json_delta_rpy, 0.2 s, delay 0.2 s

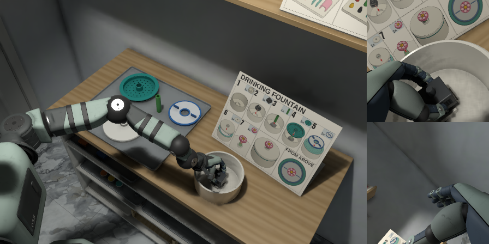R 445 -336 341, 54 83 16, 83 -55 4, 81, tips 13 -10 103, 18 89 104, 3 90 105, -11 90 102. L 686 195 52, 25 -23 -94, -67 -74 0, 35, tips 14 -15 104, 20 -62 105, 6 -62 105, -9 -36 47. Camera 503 -506 1193, 5 65 -76, 100 -8 0

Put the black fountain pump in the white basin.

{"left": {"position": {"x": -0.8, "y": 0.4, "z": -4.7}, "rotation": {"roll": 0.3, "pitch": 0.0, "yaw": 0.0}, "grip": 0.24}}
